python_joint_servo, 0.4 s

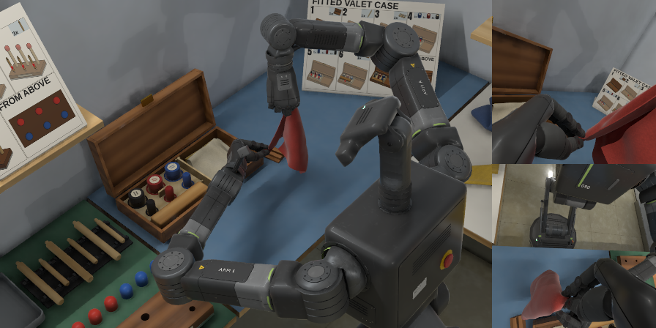R joints 125 31 -90 85 126 -106 -83, 449 -150 324, 35 -26 -90, -73 53 -44, 0, tips 16 43 124, 28 49 125, 6 44 124, -10 43 56, -22 42 51. L joints 81 26 -89 95 53 -12 92, 519 -133 150, -19 -89 -42, -95 27 -14, 0, tips 14 -38 125, 23 -47 125, 5 -50 126, -10 -43 56, -22 -42 51. Torso joints 231. Base. Camera -484 926 1496, 51 -51 -69, -73 -68 -5
right.servo_j([2.187, 0.539, -1.573, 1.476, 2.196, -1.852, -1.454])
right.gripper.move(0.000)
right.move_thumb(0.016, 0.043, 0.124)
right.move_index(0.028, 0.049, 0.125)
right.move_middle(0.006, 0.044, 0.124)
right.move_ring(-0.010, 0.043, 0.056)
right.move_little(-0.022, 0.042, 0.051)
left.servo_j([1.414, 0.453, -1.545, 1.654, 0.923, -0.207, 1.609])
left.gripper.move(0.000)
left.move_thumb(0.014, -0.038, 0.125)
left.move_index(0.023, -0.047, 0.125)
left.move_middle(0.005, -0.050, 0.126)
left.move_ring(-0.010, -0.043, 0.056)
left.move_little(-0.022, -0.042, 0.051)
torso.move(0.231)
base.move(0.000, 0.000, 0.000)

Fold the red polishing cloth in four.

right.servo_j([2.173, 0.570, -1.555, 1.561, 2.218, -1.837, -1.458])
right.move_thumb(0.018, 0.071, 0.110)
right.move_index(0.019, 0.035, 0.119)
right.move_middle(0.004, 0.034, 0.118)
right.move_little(-0.021, 0.042, 0.051)
left.servo_j([1.930, 0.281, -2.185, 1.466, 1.026, 0.262, 1.785])
left.move_thumb(0.019, -0.071, 0.110)
left.move_index(0.019, -0.035, 0.119)
left.move_middle(0.005, -0.035, 0.117)
left.move_ring(-0.010, -0.044, 0.055)
left.move_little(-0.021, -0.041, 0.052)
